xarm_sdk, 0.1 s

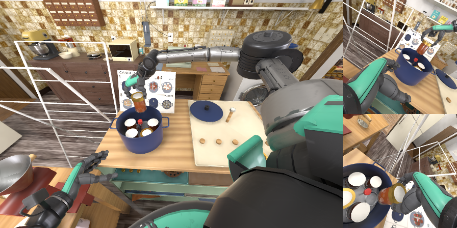R 583 -154 265, 17 -12 -98, 65 76 2, 61, tips 15 9 124, 24 84 125, 6 86 125, -10 43 56, -22 42 51. L 355 55 170, 11 -87 -47, -99 -13 0, 90, tips 15 6 124, 21 -100 125, 4 -100 125, -13 -100 122, -28 -100 105. Base. Head -32 42. Camera 78 -44 598, 62 -39 -68, -52 -85 1
right.set_servo_cartesian([583.2, -154.1, 265.2, 179.1, 11.8, 139.3])
right.set_gripper_position(538)
right.move_thumb(14.7, 9.4, 124.4)
right.move_index(24.3, 84.4, 125.2)
right.move_middle(5.9, 86.0, 125.2)
right.move_ring(-10.1, 42.6, 56.1)
right.move_little(-21.8, 42.1, 50.6)
left.set_servo_cartesian([355.1, 55.0, 170.3, 179.5, -61.8, -82.2])
left.set_gripper_position(801)
left.move_thumb(15.1, 5.6, 124.1)
left.move_index(20.9, -99.8, 125.4)
left.move_middle(3.8, -99.9, 125.1)
left.move_ring(-12.9, -100.0, 121.8)
left.move_little(-27.8, -99.9, 104.7)
base.move(0.0, 0.0, 0.0)
head.move(-31.5, 42.3)

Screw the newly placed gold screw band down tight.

right.set_servo_cartesian([591.5, -159.2, 267.4, 178.8, 11.8, 142.2])
right.set_gripper_position(400)
right.move_thumb(16.3, 42.5, 117.8)
right.move_index(23.1, 69.8, 123.7)
right.move_middle(5.5, 68.7, 121.5)
right.move_ring(-10.5, 42.1, 56.0)
right.move_little(-21.1, 41.3, 51.1)
left.set_servo_cartesian([354.5, 55.3, 170.5, 179.6, -61.9, -82.3])
left.move_thumb(15.1, 5.7, 124.1)
left.move_index(20.8, -98.8, 125.5)
left.move_middle(3.7, -100.0, 125.2)
left.move_ring(-12.9, -100.5, 121.8)
left.move_little(-27.8, -100.0, 104.9)
